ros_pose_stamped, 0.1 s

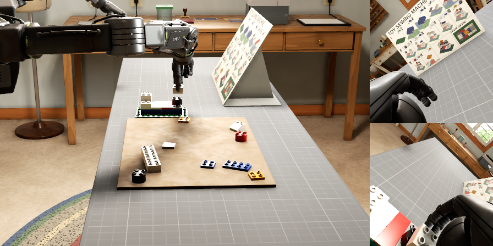R 596 3 95, -1 -1 -100, 30 95 -1, 26, tips 13 17 104, 19 56 106, 5 55 105, -8 35 48, -18 34 43. L 483 340 202, 0 0 -100, -100 1 0, 44, tips 13 -11 104, 20 -67 105, 5 -67 105, -9 -34 55, -18 -32 50. Base. Camera 75 -1644 565, 30 90 -32, 95 -31 0
right_pose: {position: {x: 0.5964, y: 0.0034, z: 0.0946}, orientation: {x: -0.152, y: -0.988, z: 0.003, w: 0.003}}
right_gripper: {position: 0.0258}
right_thumb: {thumb_x: 0.0131, thumb_y: 0.0173, thumb_z: 0.1045}
right_index: {index_x: 0.0195, index_y: 0.0561, index_z: 0.1055}
right_middle: {middle_x: 0.0047, middle_y: 0.0555, middle_z: 0.1054}
right_ring: {ring_x: -0.0083, ring_y: 0.0345, ring_z: 0.0478}
right_little: {little_x: -0.0183, little_y: 0.0345, little_z: 0.0434}
left_pose: {position: {x: 0.4832, y: 0.3404, z: 0.2021}, orientation: {x: 0.705, y: -0.709, z: 0.001, w: 0.002}}
left_gripper: {position: 0.0437}
left_thumb: {thumb_x: 0.0132, thumb_y: -0.0109, thumb_z: 0.1042}
left_index: {index_x: 0.0202, index_y: -0.0671, index_z: 0.1055}
left_middle: {middle_x: 0.0054, middle_y: -0.0673, middle_z: 0.1051}
left_ring: {ring_x: -0.0086, ring_y: -0.0341, ring_z: 0.0553}
left_little: {little_x: -0.0179, little_y: -0.0324, little_z: 0.0496}
base: {forward: 0.0000, left: 0.0000, turn_left: 0.000}

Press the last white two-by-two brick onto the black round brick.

right_pose: {position: {x: 0.5975, y: 0.0170, z: 0.0817}, orientation: {x: -0.153, y: -0.988, z: 0.001, w: 0.001}}
right_gripper: {position: 0.0109}
right_thumb: {thumb_x: 0.0156, thumb_y: 0.0447, thumb_z: 0.0955}
right_index: {index_x: 0.0179, index_y: 0.0423, index_z: 0.1014}
right_middle: {middle_x: 0.0044, middle_y: 0.0410, middle_z: 0.0995}
right_ring: {ring_x: -0.0084, ring_y: 0.0346, ring_z: 0.0475}
right_little: {little_x: -0.0181, little_y: 0.0345, little_z: 0.0434}
left_pose: {position: {x: 0.4831, y: 0.3399, z: 0.2024}, orientation: {x: 0.705, y: -0.709, z: 0.001, w: 0.002}}
left_gripper: {position: 0.0438}
left_thumb: {thumb_x: 0.0131, thumb_y: -0.0111, thumb_z: 0.1042}
left_index: {index_x: 0.0201, index_y: -0.0675, index_z: 0.1055}
left_middle: {middle_x: 0.0054, middle_y: -0.0674, middle_z: 0.1051}
left_ring: {ring_x: -0.0087, ring_y: -0.0342, ring_z: 0.0549}
left_little: {little_x: -0.0176, little_y: -0.0325, little_z: 0.0490}
base: {forward: -0.0001, left: 0.0000, turn_left: 0.000}
